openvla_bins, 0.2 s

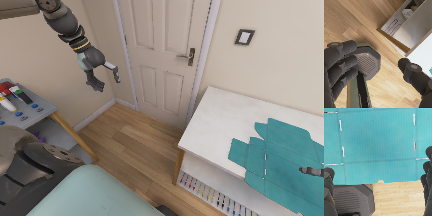R 547 237 372, 21 46 86, 84 36 -40, 126, tips 0 -75 145, 23 74 147, 0 74 147, -23 74 147. L -230 -110 517, 26 63 73, 94 -33 -5, 59, tips 0 39 145, 23 -38 146, 0 -38 146, -23 -38 146. Base. Head 29 43. Camera 1392, 0 -73 -69

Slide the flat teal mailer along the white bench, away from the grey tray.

128 128 128 128 128 128 255 128 128 128 128 128 128 128 128 128 128 128 128 128 122 145 119 110 80 120 128 128 128 128 128 128 128 128 128 128 128 128 128 128 128 128 128
